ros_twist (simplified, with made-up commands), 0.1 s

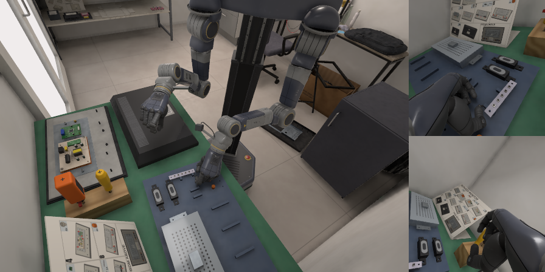R 500 -271 210, 58 0 -82, 82 0 58, 15, tips 17 26 107, 17 68 108, 7 44 74, -10 40 66, -22 39 59. L 519 -117 23, 6 -42 -91, -99 -14 0, 9, tips 18 -29 106, 18 -64 107, 6 -43 74, -10 -40 66, -22 -39 60. Base. Camera 934 -50 749, -65 -8 -75, -21 98 7

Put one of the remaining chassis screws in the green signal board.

right_twist: {linear: {x: 0.000, y: 0.000, z: 0.000}, angular: {x: 0.00, y: 0.00, z: 0.00}}
right_gripper: {position: 0.015}
right_thumb: {thumb_x: 0.000, thumb_y: 0.000, thumb_z: 0.000}
right_index: {index_x: 0.000, index_y: 0.000, index_z: 0.000}
right_middle: {middle_x: 0.000, middle_y: 0.000, middle_z: 0.000}
right_ring: {ring_x: 0.000, ring_y: 0.000, ring_z: 0.000}
right_little: {little_x: 0.000, little_y: 0.000, little_z: 0.000}
left_twist: {linear: {x: -0.001, y: -0.002, z: -0.045}, angular: {x: 0.00, y: 0.00, z: 0.00}}
left_gripper: {position: 0.009}
left_thumb: {thumb_x: 0.000, thumb_y: 0.000, thumb_z: 0.000}
left_index: {index_x: 0.000, index_y: 0.000, index_z: 0.000}
left_middle: {middle_x: 0.000, middle_y: 0.000, middle_z: 0.000}
left_ring: {ring_x: 0.000, ring_y: 0.000, ring_z: 0.000}
left_little: {little_x: 0.000, little_y: 0.000, little_z: 0.000}
cmd_vel: {linear: {x: 0.000, y: 0.000}, angular: {z: 0.00}}
